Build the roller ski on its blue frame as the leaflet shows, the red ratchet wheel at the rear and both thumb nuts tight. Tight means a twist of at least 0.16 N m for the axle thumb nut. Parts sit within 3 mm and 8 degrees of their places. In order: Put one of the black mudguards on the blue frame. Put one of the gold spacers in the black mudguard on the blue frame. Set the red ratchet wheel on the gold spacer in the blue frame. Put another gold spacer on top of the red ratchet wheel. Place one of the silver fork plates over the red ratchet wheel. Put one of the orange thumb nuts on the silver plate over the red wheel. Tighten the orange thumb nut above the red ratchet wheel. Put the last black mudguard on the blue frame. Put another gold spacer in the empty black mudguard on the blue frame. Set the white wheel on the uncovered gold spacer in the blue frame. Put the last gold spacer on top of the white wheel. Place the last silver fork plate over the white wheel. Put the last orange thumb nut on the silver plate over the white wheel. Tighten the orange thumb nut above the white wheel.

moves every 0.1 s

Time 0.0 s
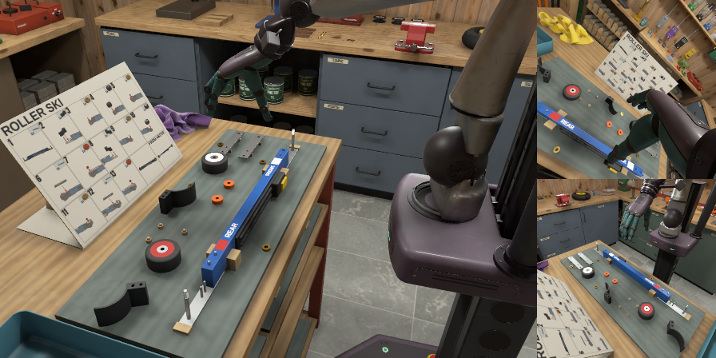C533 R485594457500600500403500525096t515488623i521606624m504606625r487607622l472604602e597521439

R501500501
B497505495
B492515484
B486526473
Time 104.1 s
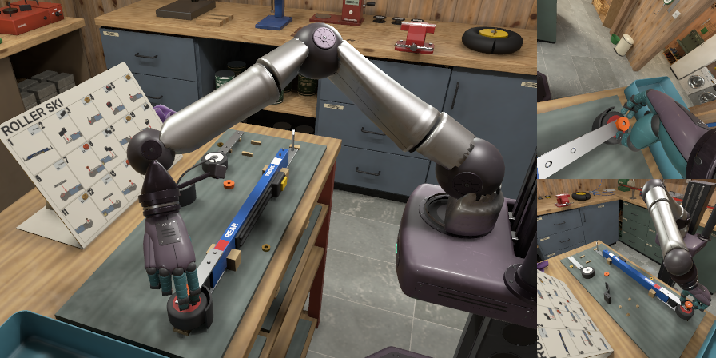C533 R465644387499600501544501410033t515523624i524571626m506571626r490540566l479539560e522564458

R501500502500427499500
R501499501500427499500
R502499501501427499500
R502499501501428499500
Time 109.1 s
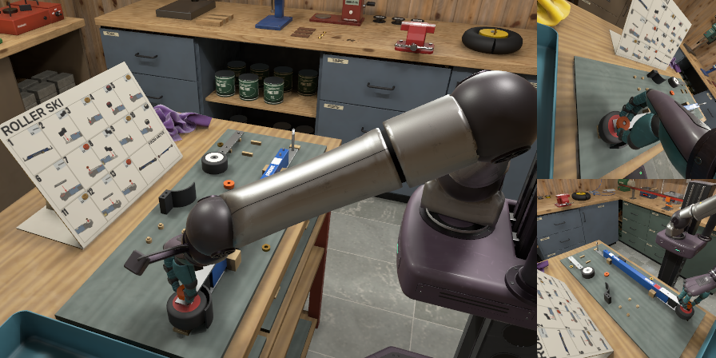C533 R465644388499600498456501590019t515529624i524563625m506563625r490543556l478542550e560555366

R502499499501572499500
R502499499500572498500
R502499500500572498500
R502499500500572498500
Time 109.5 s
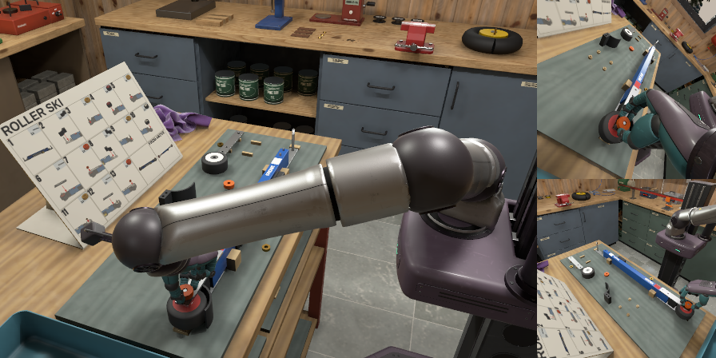C533 R465644388498600499537501593019t514529624i524563625m506564625r490543556l478542550e544570366

R502499500500569498500
R502499500500565498500
R502499500499549498500e466506536
R502499499499529499500
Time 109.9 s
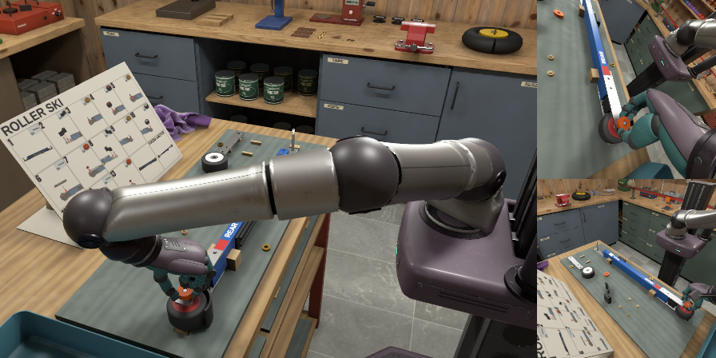C533 R465644388499600500590501544019t514529624i524563625m506564625r490543556l478542550e528577377

R502498499499512499500
hold
Rt503513497m500494499
Rt503509498i499495498m500496499
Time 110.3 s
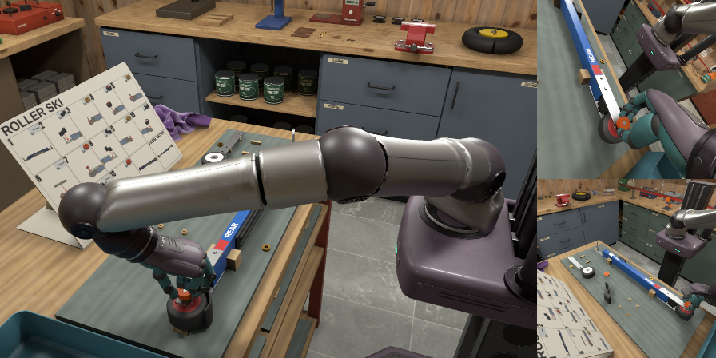C533 R465644387500600500594500534019t515529624i524563625m506564625r490543556l478542550e526576380

R502499500m500496499
R502499500500500500500t502509498
Rt501509498
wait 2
Rt500507498i499496499m500497499
Rt500502500i500499500m500499500
Rt500499500i500501500m500501500
Rt500497500i500503500m500504500
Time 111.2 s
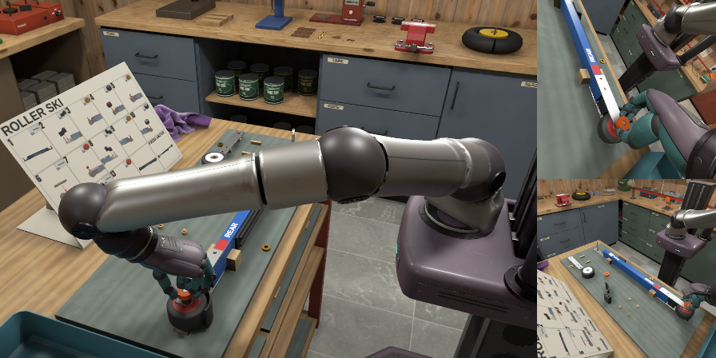C533 R465644387500600500594500534021t516528624i525564625m506564626r490543556l478542550e526576380

Rt500495500i500506500m500507500
Rt500494500i499506500r500499502l500499503
Rt500497500r500498506l501497504
Rr500498504l501498506
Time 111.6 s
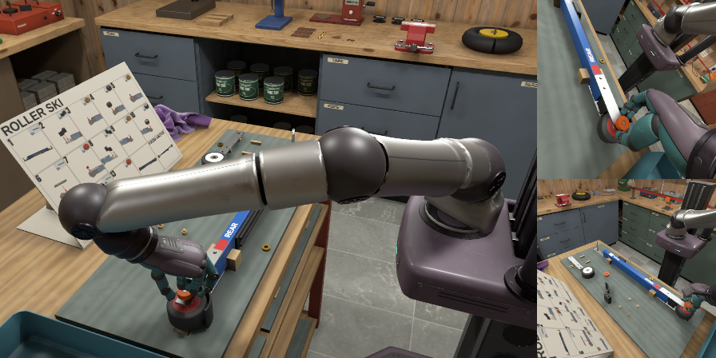C533 R465644387500600500594500534033t516522624i524571625m506571626r490542558l478540553e526576380

R501499501500495500500r500498506l500499503
R501499501500475500500t499500500r500499505l500500502
R501499501500453500500l500500502
R502499500500436501500
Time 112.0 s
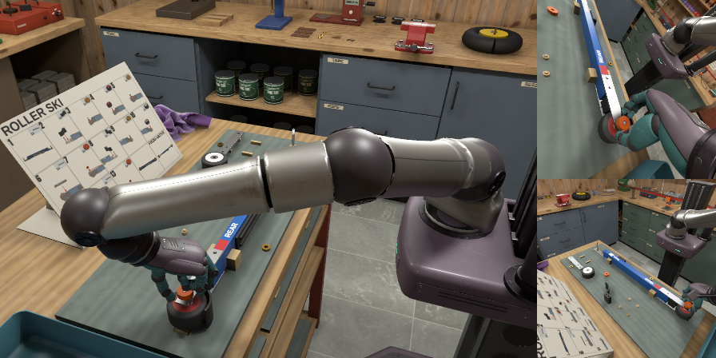C533 R465644387500600500589500546034t515522624i524571625m506571626r490540564l478539556e529575377

R502498500500429500500r500500501
R502498500501427500500r500500501l501500502
R501498501502427500500
R501499501501427501500
